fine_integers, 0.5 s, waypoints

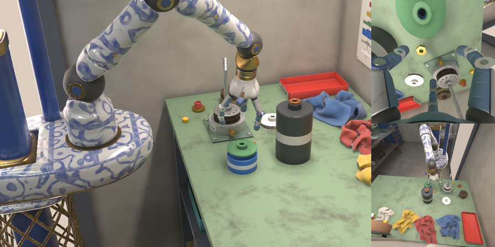R 506 34 123, -8 12 -99, -57 81 14, 101, tips 0 -60 148, 51 29 148, -50 29 148. Base. Camera 115 -1351 926, 14 86 -49, 98 -19 -7
50634,3366,12340,9422,-29504,-2092,10149,0,-5954,14784,5063,2929,14796,-5048,2896,14807,0,0,0

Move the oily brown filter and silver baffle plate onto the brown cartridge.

51785,16247,10934,9257,-28870,-4313,11758,0,-6673,14625,5775,3387,14664,-5817,3307,14682,-5,7,0
